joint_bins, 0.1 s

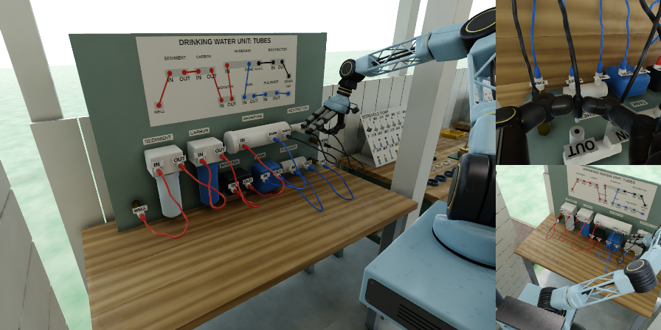R joints 73 56 62 81 -32 65 -92, 710 -411 264, 19 27 -95, 17 94 30, 8, tips 0 -18 156, 30 124 157, 0 14 159, -30 120 161. Torso joints 535. Base. Camera 8 627 636, 71 -58 -39, -64 -76 -3

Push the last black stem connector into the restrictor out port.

125 130 127 124 128 130 128 0 128 128 128 128 128 128 128 128 128 128 128 128 128 128 128 128
